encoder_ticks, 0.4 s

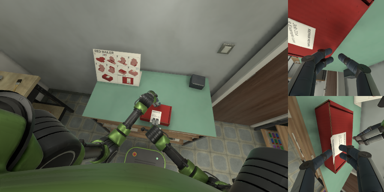R joints -53 -20 113 -8 -86 55, 355 -26 101, 77 -2 -64, 64 -2 77, 16, tips 0 -18 146, 12 16 146, -12 16 146. L joints -27 -1 95 -16 -47 -120, 523 -27 106, 17 -45 -88, 95 30 3, 13, tips 0 14 146, 12 -18 149, -12 -13 147. Torso joints 796. Base. Camera 97 11 935, 48 8 -87, 17 -99 0
1440,1815,3328,1952,1066,2675,16,0,-18,146,12,16,146,-12,16,146,1745,2039,3129,1871,1513,682,13,0,14,146,12,-18,149,-12,-13,147,796,0,0,2048

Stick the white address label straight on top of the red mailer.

1441,1816,3327,1952,1067,2675,15,0,-17,146,12,15,146,-12,15,146,1837,2010,3175,1998,1516,513,11,0,15,146,12,-14,147,-12,-13,147,796,0,0,2048
